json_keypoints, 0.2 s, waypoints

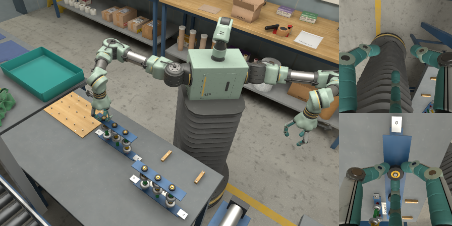R 133 -579 168, 0 0 -100, -34 94 -1, 24, tips 0 -20 146, 18 9 146, -18 10 146. L 376 329 238, 0 0 -100, 100 -9 0, 60, tips 0 37 146, 33 -19 146, -33 -19 147. Base. Camera 1084 -381 1136, -70 10 -70, 10 99 5
{"right": {"points": [132.3, -578.8, 288.1, 140.0, -599.9, 168.2, 125.1, -558.8, 168.0], "thumb": [0.0, -19.6, 146.4], "index": [17.8, 8.8, 146.3], "middle": [-17.7, 9.7, 146.0]}, "left": {"points": [375.6, 329.1, 358.4, 415.5, 325.5, 238.5, 336.3, 333.0, 238.3], "thumb": [0.0, 37.5, 146.2], "index": [32.8, -19.2, 146.3], "middle": [-33.0, -18.7, 146.8]}, "base": [0.0, 0.0, 0.000]}

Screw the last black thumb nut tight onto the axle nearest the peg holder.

{"right": {"points": [132.5, -577.9, 287.5, 128.1, -592.4, 167.6, 136.4, -564.5, 167.5], "thumb": [0.0, -9.0, 142.0], "index": [3.0, 4.9, 139.3], "middle": [-6.5, 2.0, 139.9]}, "left": {"points": [375.4, 329.3, 358.1, 415.4, 325.7, 238.1, 336.0, 333.2, 238.0], "thumb": [0.0, 37.7, 146.3], "index": [32.9, -19.4, 146.3], "middle": [-32.5, -18.9, 147.1]}, "base": [-0.1, -0.1, 0.000]}
